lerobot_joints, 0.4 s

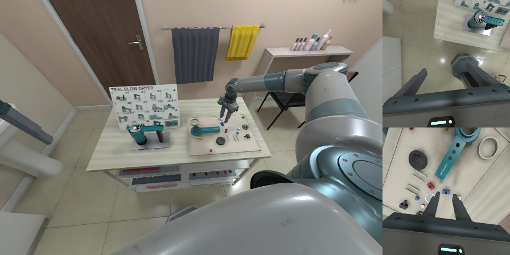R joints 83 62 -111 90 -94 62 -64, 575 -479 913, 0 0 -100, 100 8 0, 41. L joints -26 131 33 123 121 -72 48, 463 328 1275, 0 0 -100, 0 -100 0, 128. Torso joints 857. Base. Head -24 52. Camera 124 -31 1575, 56 -25 -79, -40 -91 0
{"right_j1.pos": 82.7, "right_j2.pos": 61.5, "right_j3.pos": -111.1, "right_j4.pos": 90.4, "right_j5.pos": -94.4, "right_j6.pos": 62.3, "right_j7.pos": -64.1, "right_grip.pos": 32, "left_j1.pos": -25.8, "left_j2.pos": 130.6, "left_j3.pos": 33.1, "left_j4.pos": 122.9, "left_j5.pos": 121.5, "left_j6.pos": -71.8, "left_j7.pos": 48.4, "left_grip.pos": 100, "t1.pos": 857.0, "forward.pos": 0.0, "left.pos": 0.0, "turn_left.pos": 0.0, "pan.pos": -23.8, "tilt.pos": 51.9}

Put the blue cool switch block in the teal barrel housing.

{"right_j1.pos": 79.8, "right_j2.pos": 60.2, "right_j3.pos": -111.5, "right_j4.pos": 88.1, "right_j5.pos": -94.9, "right_j6.pos": 59.4, "right_j7.pos": -65.0, "right_grip.pos": 32, "left_j1.pos": -26.3, "left_j2.pos": 130.5, "left_j3.pos": 32.8, "left_j4.pos": 123.3, "left_j5.pos": 120.8, "left_j6.pos": -71.1, "left_j7.pos": 48.8, "left_grip.pos": 100, "t1.pos": 863.0, "forward.pos": 0.0, "left.pos": 0.1, "turn_left.pos": 0.0, "pan.pos": -23.8, "tilt.pos": 51.9}
